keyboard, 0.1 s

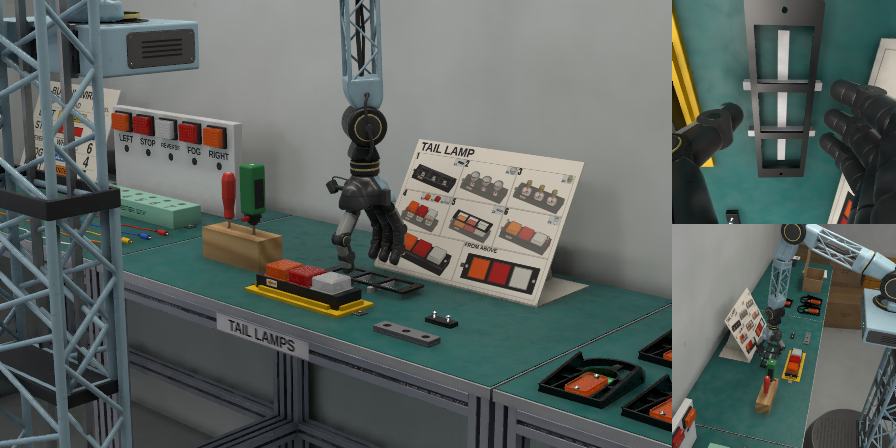R 60 611 2218, 2 100 2, 71 -3 70, 80, tips 0 -52 175, 30 51 178, 0 51 178, -30 51 178. Camera 669, 0 24 97, 100 0 0

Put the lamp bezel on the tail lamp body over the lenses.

> a1 f7 w1
